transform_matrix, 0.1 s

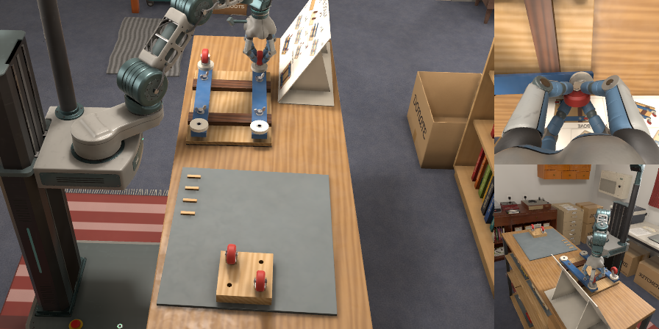R 536 455 110, 3 2 -100, 73 69 4, 26, tips 0 -22 156, 23 0 155, 0 23 156, -25 0 156. Base. Camera 496 -1451 1308, 0 75 -67, 100 2 2
matrix: -0.687 0.726 0.029 0.536 0.726 0.687 0.025 0.455 -0.002 0.038 -0.999 0.110; gripper: 0.026; thumb: 0.000 -0.022 0.156; index: 0.023 0.000 0.155; middle: 0.000 0.023 0.156; ring: -0.025 0.000 0.156
base: 0.000 0.000 0.000

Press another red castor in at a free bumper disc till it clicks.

matrix: -0.688 0.726 0.018 0.536 0.726 0.687 0.016 0.456 -0.001 0.024 -1.000 0.102; gripper: 0.012; thumb: 0.000 0.005 0.140; index: -0.014 0.000 0.131; middle: 0.000 -0.016 0.130; ring: 0.013 0.000 0.131
